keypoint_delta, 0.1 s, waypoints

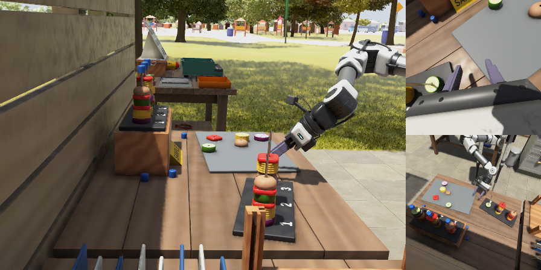R 201 345 1093, -66 71 25, 35 0 94, 53. Base. Camera 403, 1 26 97, 100 -3 0

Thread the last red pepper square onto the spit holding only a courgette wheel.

R486497530499501514508501510 B500500500
